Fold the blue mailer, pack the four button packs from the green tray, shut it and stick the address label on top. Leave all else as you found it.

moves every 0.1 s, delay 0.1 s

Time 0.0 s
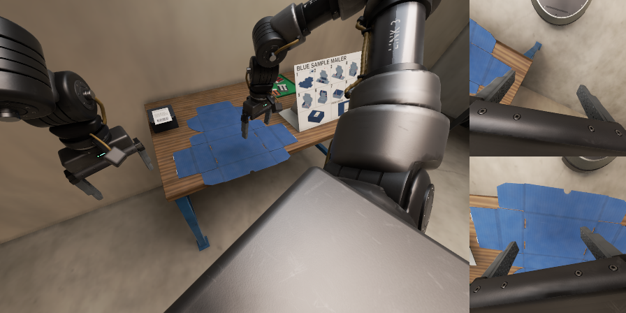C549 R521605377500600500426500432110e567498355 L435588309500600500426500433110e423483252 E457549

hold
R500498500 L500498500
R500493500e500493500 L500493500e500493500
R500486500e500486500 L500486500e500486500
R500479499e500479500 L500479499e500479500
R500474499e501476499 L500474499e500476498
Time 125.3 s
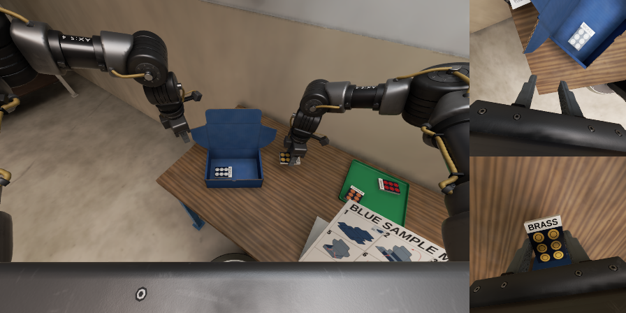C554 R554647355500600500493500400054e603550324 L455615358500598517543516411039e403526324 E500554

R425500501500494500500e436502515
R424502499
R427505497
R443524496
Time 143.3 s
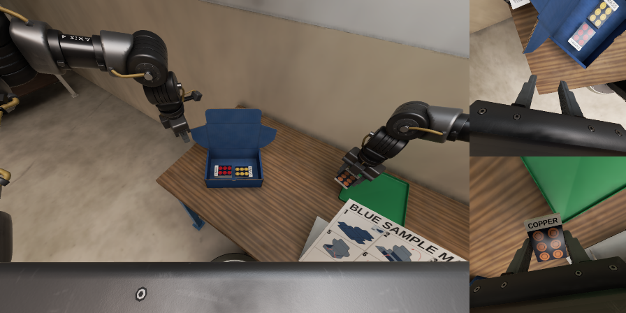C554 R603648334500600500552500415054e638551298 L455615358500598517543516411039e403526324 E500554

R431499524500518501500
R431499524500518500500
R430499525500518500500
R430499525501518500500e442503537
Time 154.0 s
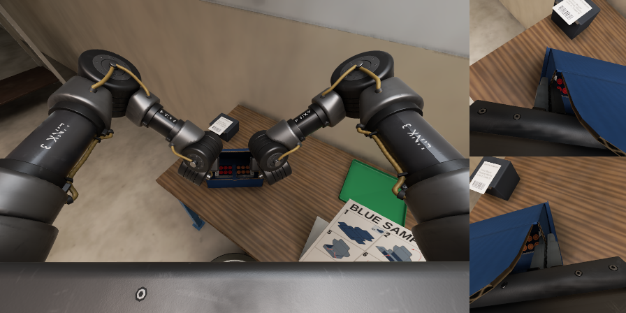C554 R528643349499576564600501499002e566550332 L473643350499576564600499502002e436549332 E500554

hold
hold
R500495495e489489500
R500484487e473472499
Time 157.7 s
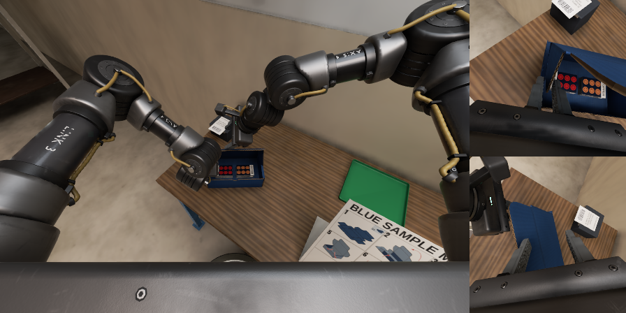C554 R494612352456583533500463593062e581529328 L473647344504576565600498495016e438553332 E500554

L500508494503513499500
L500506497503513499500
L500506497503513499497
L501505498503513499500
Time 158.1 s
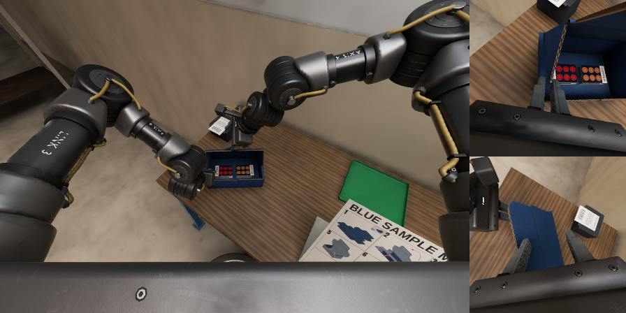C554 R494612352456583533500463593062e581529328 L473651343516573566598498478006e424556331 E500554

L502503500503512498500e456498491
L502500501503511498500e465499492
L502499502503511498500e467505491
L502499502503512498500e467514489
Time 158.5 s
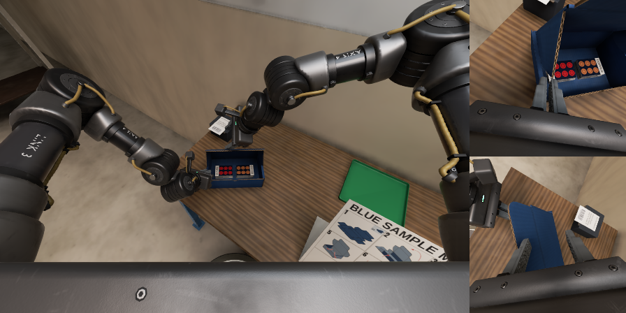C554 R494612352456583533500463593062e581529328 L473652343527570566593498464006e410557329 E500554

L502501502503512498500e467518487
L502502502504514498494e468521485
L503503502505521498500e462522480
L503504502507524497500e460522477
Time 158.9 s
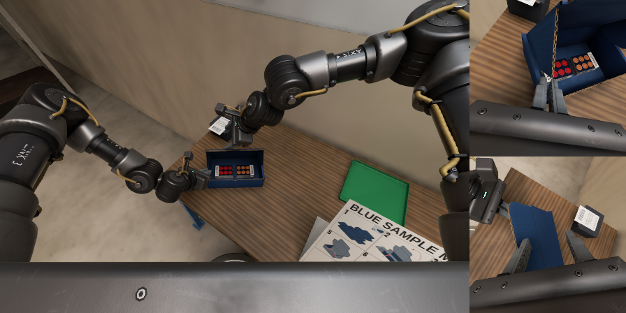C554 R494612352456583533500463593062e581529328 L474653343541567562585498447005e397564323 E500554

L502504501506522497500e466517479
L501502501504515498500e478511485
L501501501502508499500
hold
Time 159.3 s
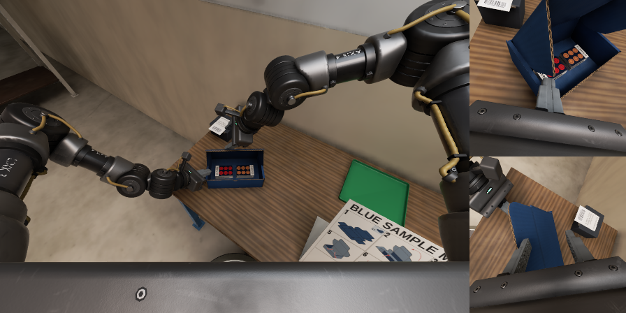C554 R494612352456584533500463593062e582529328 L474654344555562556571500430000e388568318 E500554

hold
hold
R502506493501499500500 L502503499500498500500
R503512486502497500500 L503505499500497500500e500514496
R504517481 L503505499
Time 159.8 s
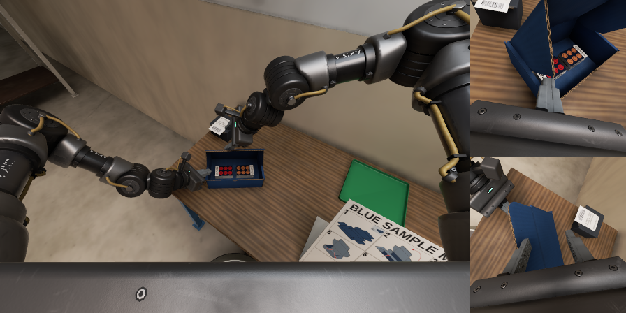C554 R494612352456583534500462593062e582529328 L474654344555562556571500430000e388569317 E500554

R503517482502499500500
R501518484503500500500
R501519486504500500500
R501521488506500499500
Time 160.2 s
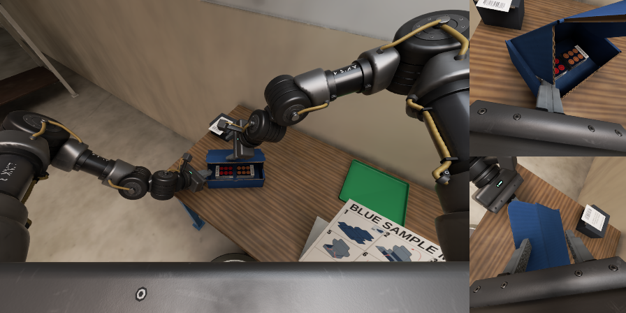C554 R495619345455582536498458591061e581536330 L475655344554561558573500431000e387572316 E500554

R501523491507500499500 L501503500
R501525494507499499500e492522504
R501525498507499500500e496523503 L501503501498501501500
R500523502e499523501 L498502501494503505500e500485504
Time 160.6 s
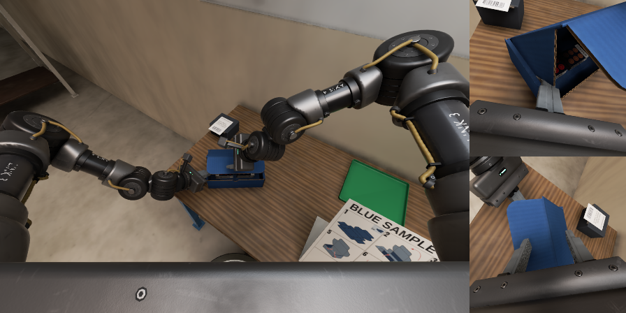C554 R495627342455578544498450586061e579543331 L475655344554561557572501431000e387572316 E500554

R500521504502500500500 L495501501489506510500e500472507
R500513505 L491500500485508516500e505463511
L487500500483510519500e514462514
R500502502 L485501500484509519500e517471513
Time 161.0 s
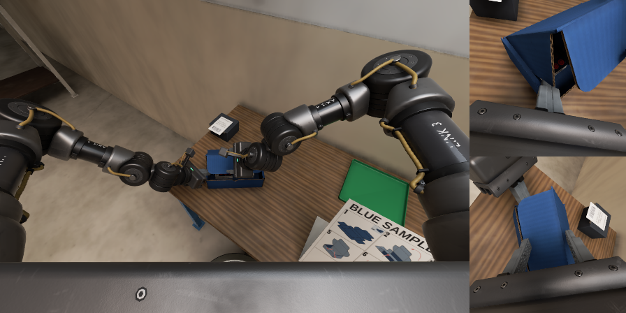C554 R495633343455576546498447585062e579549331 L473655344548576543566500425000e389560320 E500554

L487501500486507517500e517482511
L493501500491504511500e513493507
L498500500496502505500e507499503
hold
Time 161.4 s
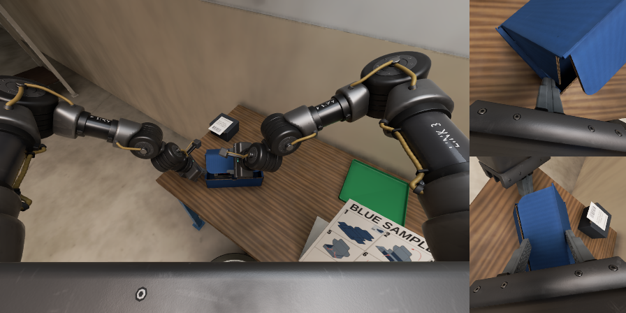C554 R495634343455576546498447585062e580549331 L469655344536590526560500420000e393555323 E500554

L500500500
hold
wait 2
L500500501
hold
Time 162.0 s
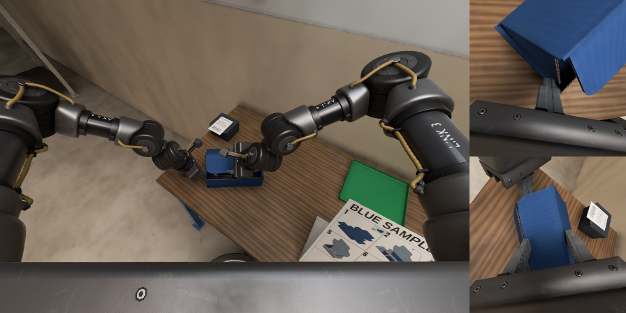C554 R495633343455576546498447585062e580549331 L469655344535590526560500420000e393555323 E500554

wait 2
L499503501500499500500
L498506501
L498509500500499500500
R500501501 L498509500e498512497
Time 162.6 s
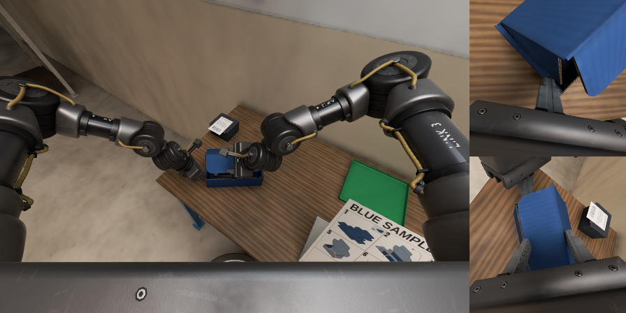C554 R495633343455576546498447585062e580549331 L469656344535590526560500420000e393556323 E500554

R499504506 L498511500
R497508511500499500503 L498512500
R497510514
R497510515500499500500 L497512500
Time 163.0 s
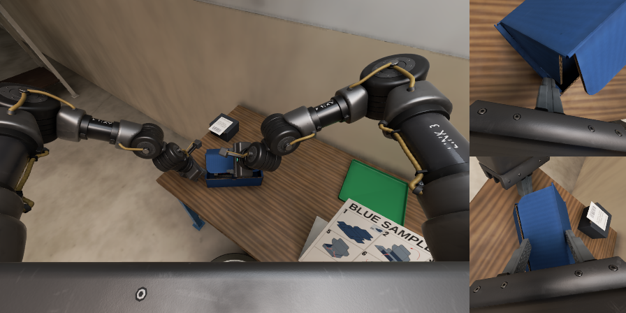C554 R495635345455576546497447585062e580551332 L469656345536589528561500421000e392559323 E500554

R497512512500499500496
R498515509501500500492
R499517506
R499517505500500500492
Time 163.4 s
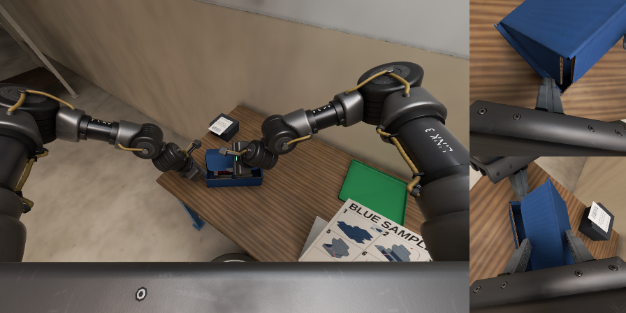C554 R494639348454576546496447585058e580554331 L469656345537589528561500420000e391559322 E500554

R499516503
R500516501500500500497
R500519498
R500520497499500500507
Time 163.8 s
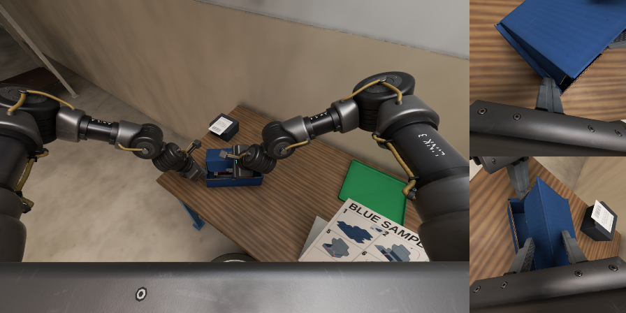C554 R494644348454576546497446584049e581559331 L469656345536589528561500421000e391559322 E500554

R500515496
R500512494499500500520
R500509491
R500508490499500500506 L497512500
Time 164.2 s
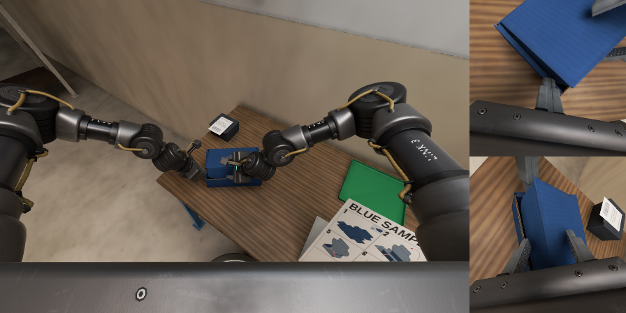C554 R494650345454576546497447584070e581565330 L469656345537589527561500420000e391559322 E500554

R500510489499500499500
R500511491
R499514493 L497508500
R499516494 L497503500
